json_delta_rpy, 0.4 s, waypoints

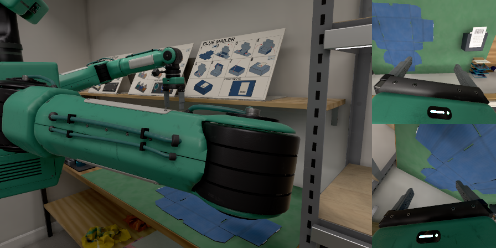R 625 -261 163, 63 25 -74, -70 58 -40, 110. L 623 143 352, 0 0 -100, 0 100 0, 110. Base. Camera 73 -781 473, 54 82 -19, 83 -56 -3

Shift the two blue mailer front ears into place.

{"right": {"position": {"x": -49.5, "y": -22.4, "z": -42.6}, "rotation": {"roll": 0.0, "pitch": 27.5, "yaw": -26.9}}, "left": {"position": {"x": 0.6, "y": -0.4, "z": 0.0}}, "base": {"forward": 0.1, "left": -0.6, "turn_left": 0.0}}
